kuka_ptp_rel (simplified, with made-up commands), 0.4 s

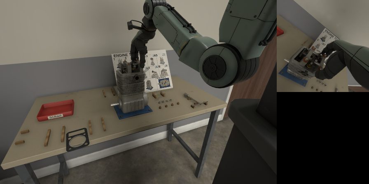R joints -33 4 117 -4 -84 6, 499 276 1033, 0 0 -100, 90 43 0, 74, tips 20 11 149, 31 105 150, 8 104 150, -13 49 71. Torso joints 810. Base. Camera -214 221 1218, 89 7 -45, 8 -100 -1

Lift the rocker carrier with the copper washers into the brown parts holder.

PTP_REL {A1 -0.07, A2 0.10, A3 -0.21, A4 -0.06, A5 0.06, A6 0.05}
GRIP(50.6)
SET_thumb({thumb_x 0.7, thumb_y 11.5, thumb_z -3.6})
SET_index({index_x -1.0, index_y -8.7, index_z -1.0})
SET_middle({middle_x -0.3, middle_y -1.5, middle_z -0.9})
SET_ring({ring_x 0.0, ring_y 1.4, ring_z -3.4})
